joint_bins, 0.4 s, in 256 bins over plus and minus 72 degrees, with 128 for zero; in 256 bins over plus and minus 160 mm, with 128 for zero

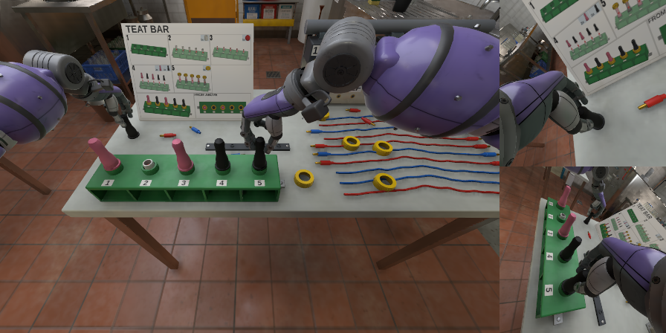R joints 111 42 -75 113 79 -64 12, 490 -24 949, 0 0 -100, 51 86 0, 17, tips 15 31 125, 24 63 125, 6 63 125, -10 40 65. L joints 97 44 -55 54 58 -59 13, 697 398 868, -1 0 -100, -99 -12 1, 32, tips 15 -23 125, 23 -70 125, 6 -71 125, -10 -40 66. Torso joints 370. Base. Head 0 50. Camera 181 0 1245, 64 0 -77, 0 -100 0

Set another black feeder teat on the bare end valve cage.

127 128 128 128 127 129 128 5 128 128 128 128 128 128 128 128 128 128 128 128 128 128 128 127 128 129 128 85 128 128 128 128 128 128 128 128 128 128 128 128 128 128 128 128 128 128
